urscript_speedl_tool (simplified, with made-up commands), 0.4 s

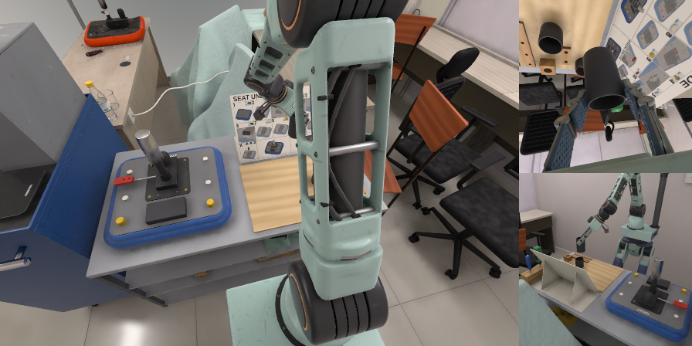R 135 476 632, 48 77 43, -67 -1 75, 56. Base. Camera 770, 0 78 62, 100 0 0

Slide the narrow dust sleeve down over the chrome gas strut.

speedl(in_tool([0.097, 0.106, -0.187, -0.17, -0.01, -0.19]), a=5)
rq_move(165)
set_base([0.000, 0.000, 0.000])
